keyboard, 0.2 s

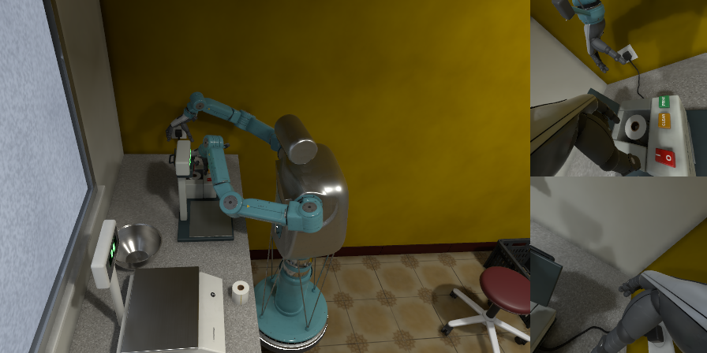R -326 1069 1652, 9 99 -10, -99 10 12, 96, tips 15 -12 123, 21 106 124, 4 106 125. L -210 1096 1458, 0 100 0, 79 0 -62, 44, tips 15 -6 125, 15 -87 126, 6 -44 74. Camera 2178, 5 61 79, 100 -9 0

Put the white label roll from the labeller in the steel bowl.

L> a14 f10 w17
